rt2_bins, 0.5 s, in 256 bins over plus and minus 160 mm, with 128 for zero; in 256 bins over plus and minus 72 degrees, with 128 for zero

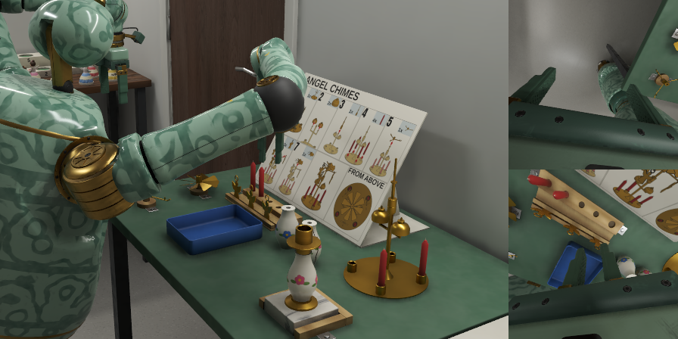R 555 -100 144, -1 -1 -100, 68 -74 0, 24. L 390 366 203, 0 0 -100, 0 -100 0, 110. Base. Camera -239 -1266 636, 51 79 -35, 84 -54 1

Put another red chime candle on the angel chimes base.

0 151 185 112 127 128 141 200 128 128 128 128 128 128 0 128 128 128
